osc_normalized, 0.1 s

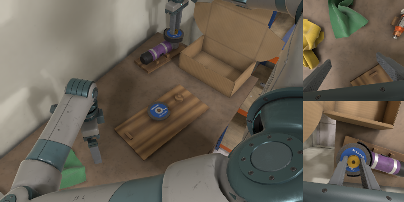R 626 -636 928, -1 0 -100, 12 99 0, 33. L 543 95 938, 0 0 -100, 72 -69 0, 128. Base. Camera 148 402 1730, 32 -55 -77, -85 -52 2

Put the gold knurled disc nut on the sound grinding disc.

[0.005, -0.004, -0.001, 0.003, 0.000, -0.314, 0.98, 0.000, 0.000, 0.000, 0.000, 0.000, 0.000, -1.00, 0.000, 0.000, 0.000]
